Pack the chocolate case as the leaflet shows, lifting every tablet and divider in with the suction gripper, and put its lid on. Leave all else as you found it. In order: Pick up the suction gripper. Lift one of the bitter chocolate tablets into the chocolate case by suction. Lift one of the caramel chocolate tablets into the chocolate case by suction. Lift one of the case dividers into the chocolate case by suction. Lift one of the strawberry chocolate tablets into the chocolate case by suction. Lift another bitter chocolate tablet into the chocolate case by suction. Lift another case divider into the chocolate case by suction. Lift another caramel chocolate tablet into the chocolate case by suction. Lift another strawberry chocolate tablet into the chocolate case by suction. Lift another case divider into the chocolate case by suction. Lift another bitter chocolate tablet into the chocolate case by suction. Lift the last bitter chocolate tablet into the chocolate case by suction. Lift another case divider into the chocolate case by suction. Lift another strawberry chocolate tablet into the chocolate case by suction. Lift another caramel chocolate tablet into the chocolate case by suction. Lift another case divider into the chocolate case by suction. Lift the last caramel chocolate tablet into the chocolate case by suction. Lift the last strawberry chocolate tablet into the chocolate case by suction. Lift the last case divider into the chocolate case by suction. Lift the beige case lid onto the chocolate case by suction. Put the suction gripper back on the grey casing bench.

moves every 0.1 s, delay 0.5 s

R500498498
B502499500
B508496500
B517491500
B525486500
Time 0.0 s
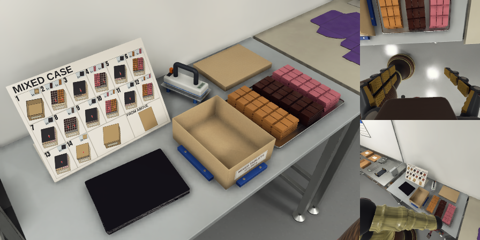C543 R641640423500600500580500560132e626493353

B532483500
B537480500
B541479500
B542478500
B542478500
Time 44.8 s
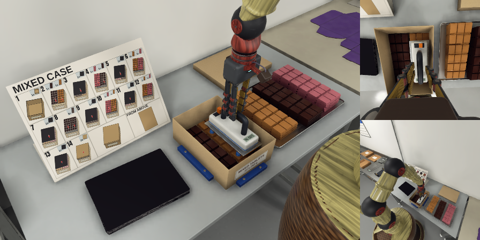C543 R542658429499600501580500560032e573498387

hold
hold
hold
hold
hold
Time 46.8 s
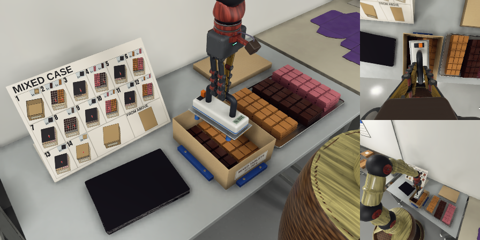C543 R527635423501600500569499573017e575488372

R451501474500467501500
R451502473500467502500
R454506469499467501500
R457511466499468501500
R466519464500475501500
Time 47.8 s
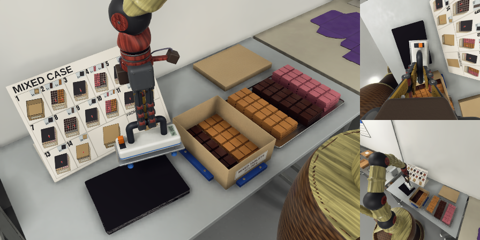C543 R475639394501600500458501591017e545500364

hold
R502497500
hold
R502500499
R501507500
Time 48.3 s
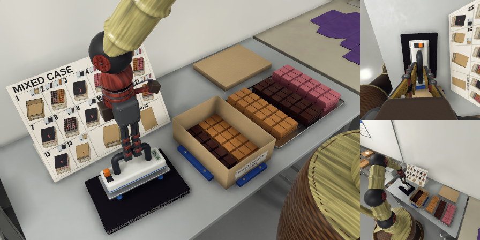C543 R469651383500600500449500586017e539505362

R502514501
R502515501
R502510500
R501503499
hold
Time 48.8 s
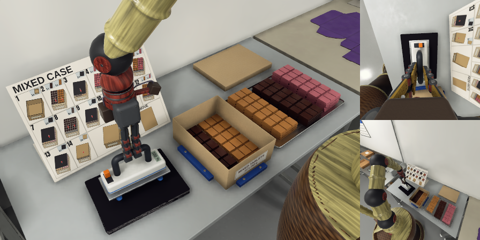C543 R469652383500600500449500586017e538506362

hold
R501497500500500500500
hold
hold
hold
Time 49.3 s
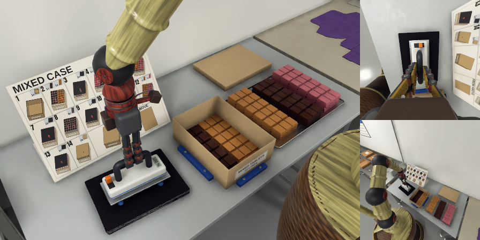C543 R469657384500600501449499586017e535509363

hold
hold
hold
hold
hold
R502498500500500500515
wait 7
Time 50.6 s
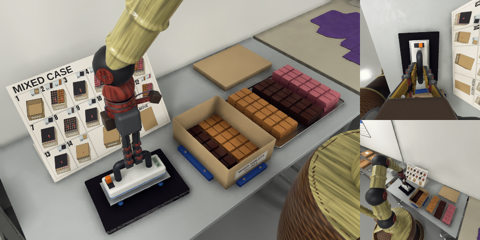C543 R469657384500600500449500586017e536509363

R498499497499500501500
R487501490497500504500
R476504483496500506500
R469506478496500508500
R470508477496500508500
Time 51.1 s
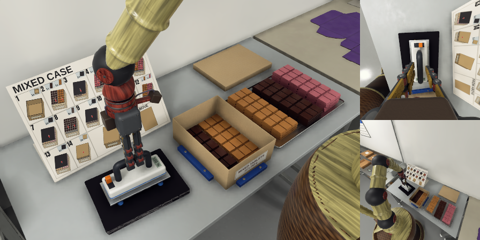C543 R469657384500600500449500586032e536509363

R481508479497500506500
R492508483
R500508490
R503508495499500501500
R504504496
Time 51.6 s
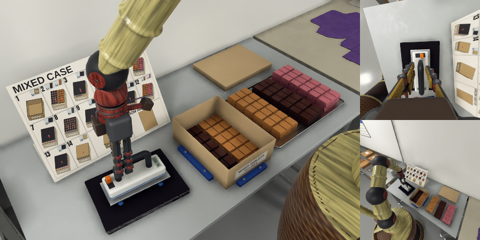C543 R459660377492600495449500586032e531512361

R505501494
R506501492
R506500493
R504495496
R501491502
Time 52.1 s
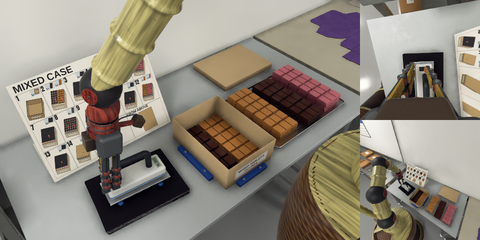C543 R455664371488599494449500586032e529515360

R497489512
R499490520500500499500
R509491523501500497500
R520490522503500495500
R530490520504500494500
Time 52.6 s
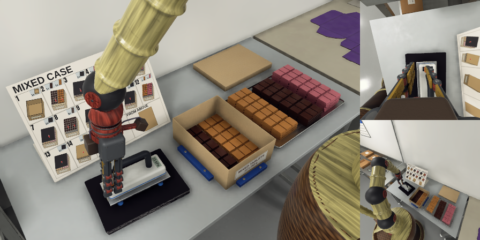C543 R457664368488599493449500586032e531513359

R531490518505500493500
R527493514504500494500
R517494509503500496500
R510497504
hold
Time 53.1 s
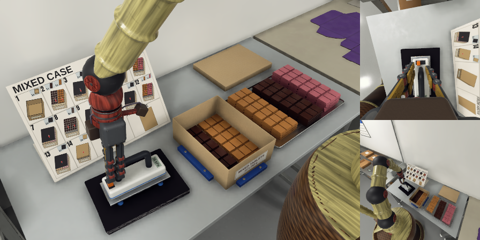C543 R460660378493600495449500586032e533511362

hold
R501498500
R501498500500500500477
hold
hold
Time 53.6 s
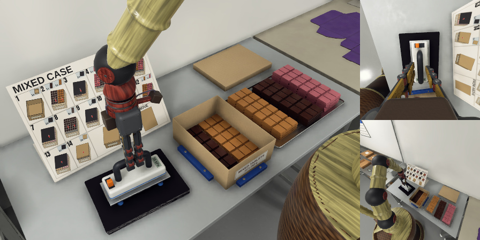C543 R469657384499600500449500586032e536508363

hold
hold
hold
hold
hold
hold
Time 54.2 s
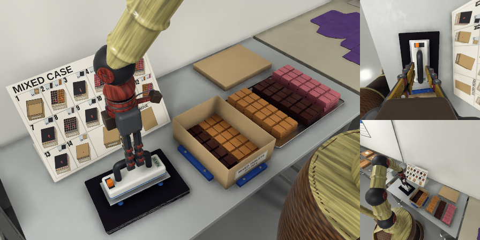C543 R469657384500600500449500586028e536509363

R502491500
R502480500
R504462499
R510446498500501500500
R524446498500508500500
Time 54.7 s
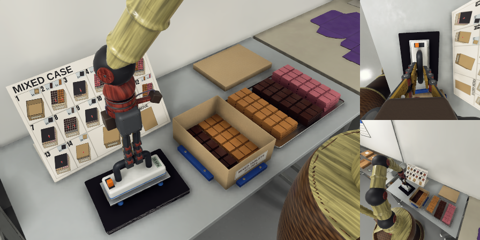C543 R469657384500600500449500586017e536509363

R538456500500517500500
R547472507500525500500
R546482516500530500500
R543490524500533499500
R541494528500534499500
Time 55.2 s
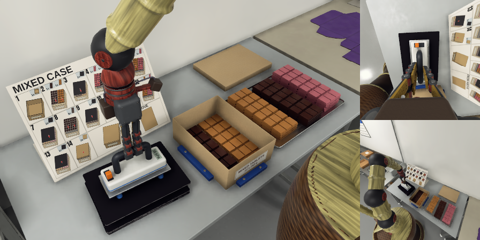C543 R472643383500600500450500587017e547498360

R541495529501535499500
R542493529502535500500
R541492528503534501500
R540492528504534501500
R539493529504534500500
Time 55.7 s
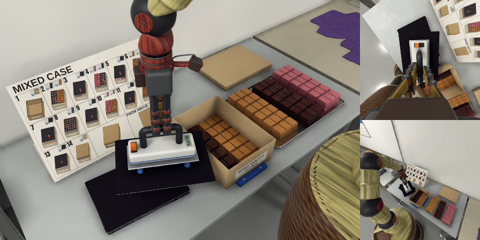C543 R493632390499600500496500600017e563489361

R539493530504534500500
R539495531503528500500
R540496531504519500500
R533499524504511499500
R524501515504505499500
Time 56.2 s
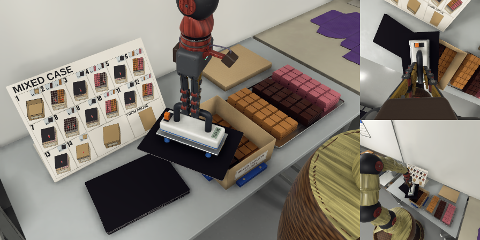C543 R511631403498600504548498588017e573486362

R512502507503501499500
R504500503
hold
hold
hold
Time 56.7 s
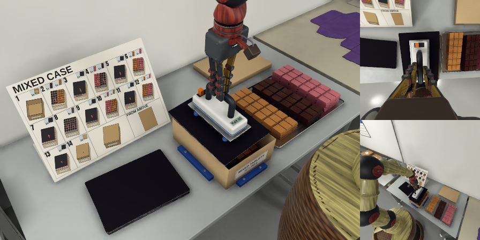C543 R530630419501599510580493560017e582484363

hold
hold
hold
R502502500
R502506500
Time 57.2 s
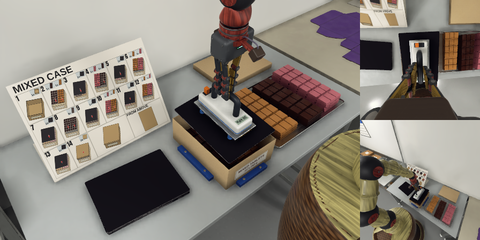C543 R532631420502599512580491560017e582484364

R502508498499501500500
R501506497
R501504494500500500500
R501503493
R501507497498500500500
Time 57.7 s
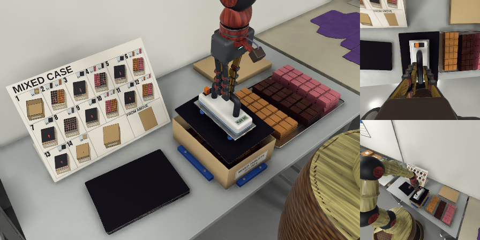C543 R532633420502599512580491560017e581485365

R502515503495500501500
R503528508492500501500
R504537510491500502500
R504537508494500501500
R503531505497500501500
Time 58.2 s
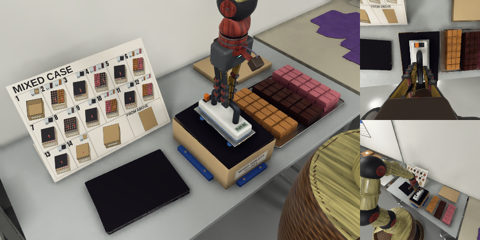C543 R532637418502599512580492559017e580486365

R502520502
R503512500500500500500
R502503500
hold
hold
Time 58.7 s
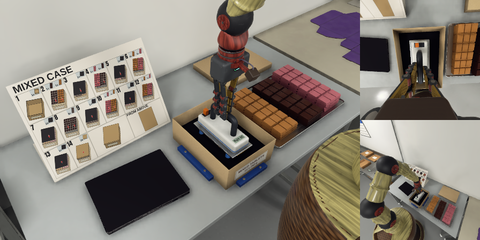C543 R532653422500600500580500560017e572494379

R501497501500500500500
hold
hold
hold
hold
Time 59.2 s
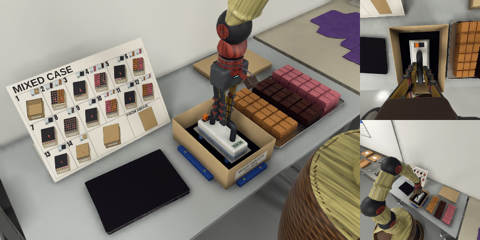C543 R533658422500600500580501560017e568498383

R502499499500500500515
hold
hold
hold
hold
hold
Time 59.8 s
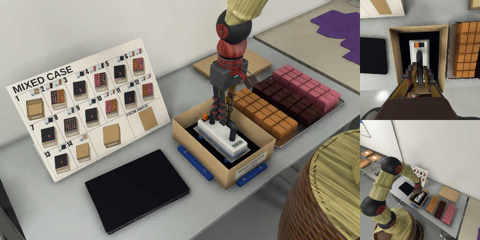C543 R532658423499600500580501560017e569498383

hold
hold
R499500503
R491505513
R482510525
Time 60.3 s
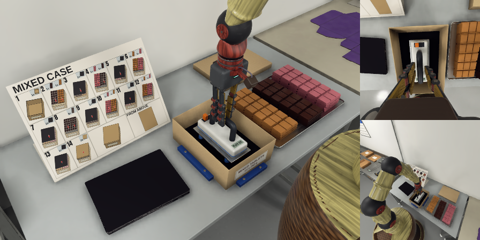C543 R532658423500600500580500560031e568498383

R476515533
R477516534
R483514528501500500500
R491509520
R500503511
R506500506
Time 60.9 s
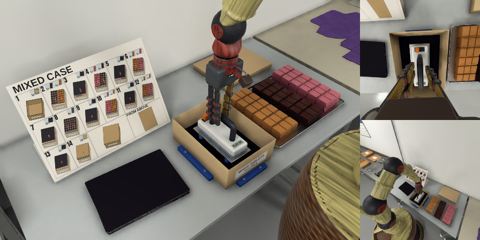C543 R527661429500600500580500560032e563504390

R508499504
R507499504
R502498500
R498496495
R499493486
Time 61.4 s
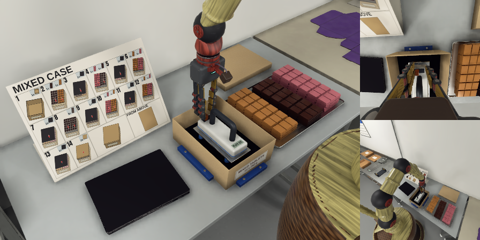C543 R521667440501600500580500560032e559510396

R505489479
R516484470
R524480464
R527481465
R523485471
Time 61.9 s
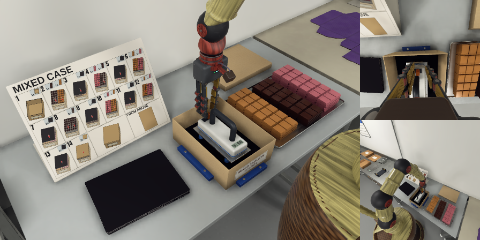C543 R522666440500600500580500560032e560509395

R513492484
hold
R500499501
hold
hold
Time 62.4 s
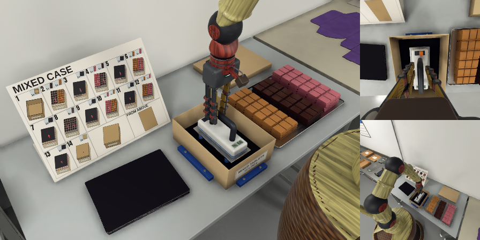C543 R530659426500600501580500560032e566500385

hold
hold
R502498499
R502498499
hold
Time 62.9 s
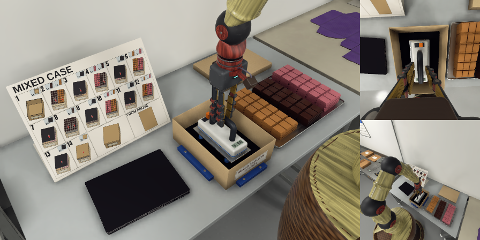C543 R532658423500600500580500560032e568498383

hold
R502498500500500500477
hold
hold
hold
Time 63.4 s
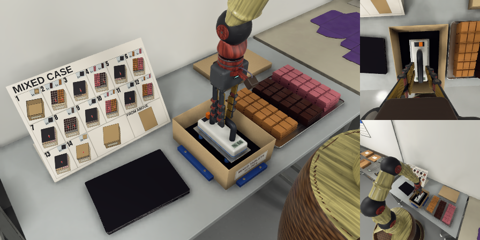C543 R533657422500600500580500560032e569498382

hold
hold
hold
hold
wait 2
R501497500
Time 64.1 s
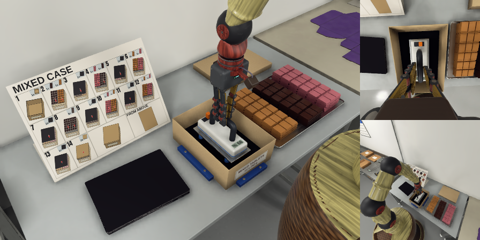C543 R533657422500600500580500560018e569498382

R501488500
R501476500
R501459500
R505449502
R515449511
R527460522
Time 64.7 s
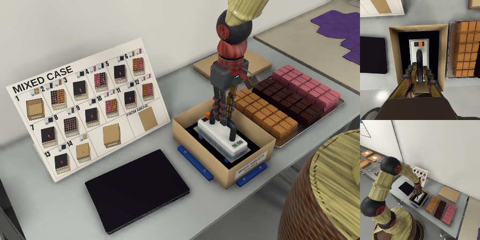C543 R533657422500600500580500560017e569497382

R538477531
R543491536
R545500537
R546504536
R546504535
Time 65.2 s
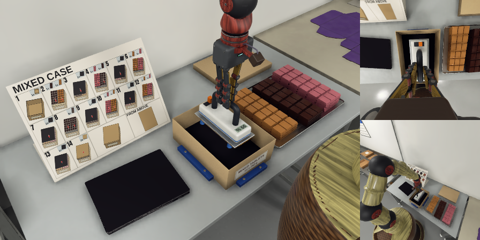C543 R535639423500600500580500560017e578488373

R546504535
R546504536
R545505536
R545505536
R545505536
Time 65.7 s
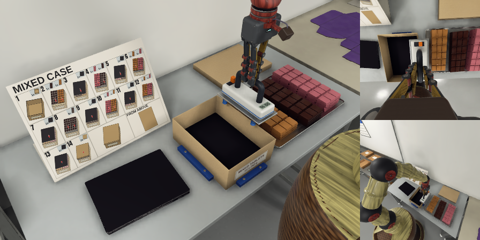C543 R557635443500600500580501560017e588488381

R545505536
R545505535
R545504535
R544504535
R541504533
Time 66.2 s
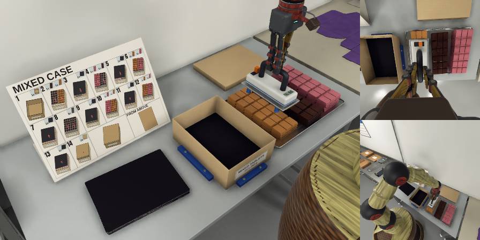C543 R577638459500600499580501560017e594492390

R537503529
R528501522501500500500
R518500514
R509500505
R503499501
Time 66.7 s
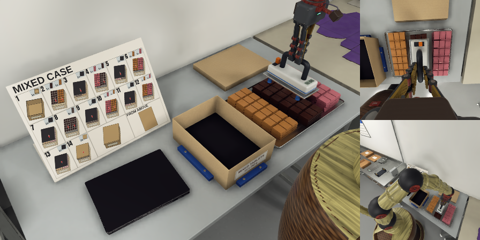C543 R601642479500600499580501560017e605500406

hold
hold
hold
hold
R500497498
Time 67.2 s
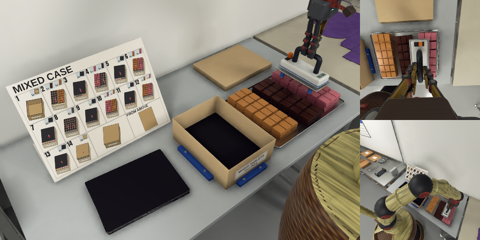C543 R612644488500600500580500560017e609503410

R498497498
R497497497
R498497498
hold
hold
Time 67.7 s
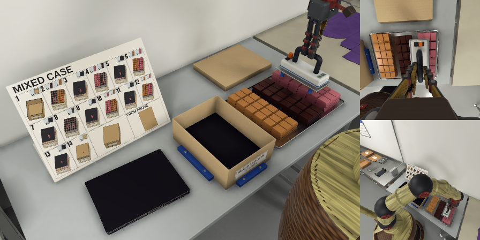C543 R612644488500600500580500560017e609504410

R509498504
R517500510
R521506513500501500500
R518512511
R510512505
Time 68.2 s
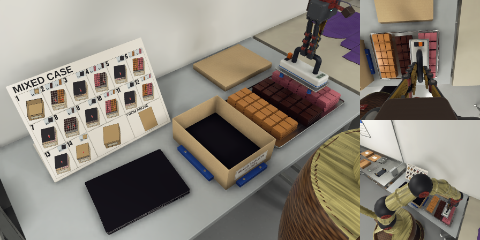C543 R611644488500600500580500560017e609504410

R503508501
R499502498
hold
hold
R500500498
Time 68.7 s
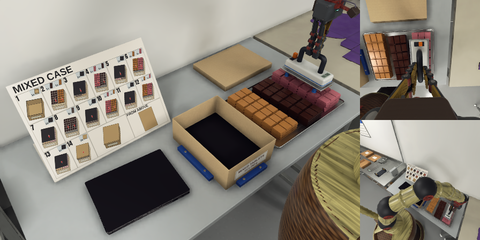C543 R619649493500600499580501560017e613509416

hold
R500497499
hold
hold
hold
